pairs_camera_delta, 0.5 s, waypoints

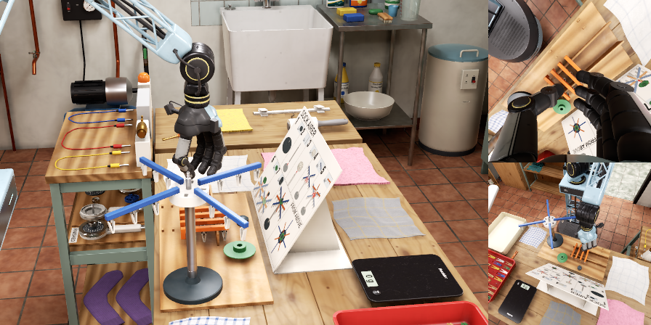R -120 15 1690, -4 89 46, 65 -33 69, 19, tips 0 -22 176, 30 20 177, 0 20 178, -30 20 178. Camera 1714, 0 -91 -42

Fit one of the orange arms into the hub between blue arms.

position x=+8 y=+40 z=+58 rotation rx=+1.9 ry=-38.0 rz=-21.9 grip=-1 thumb thumb_x=+0 thumb_y=+0 thumb_z=+0 index index_x=+0 index_y=+0 index_z=+0 middle middle_x=+0 middle_y=+0 middle_z=+0 ring ring_x=+0 ring_y=+0 ring_z=+0
